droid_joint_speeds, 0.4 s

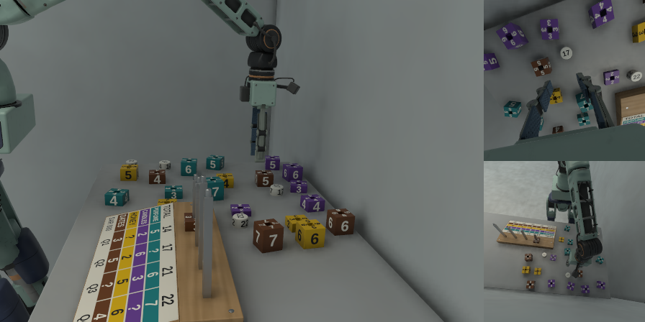R joints 5 56 19 72 -19 55 24, 639 64 913, -1 0 -100, -11 -99 0, 58. Torso joints 416. Base. Camera 308 -993 1197, 25 93 -27, 97 -25 4

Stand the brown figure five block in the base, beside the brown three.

[-0.26, 0.38, -0.04, -0.62, 0.00, 0.23, 0.09, 0.58, 0.000, 0.000, 0.000, 0.000]
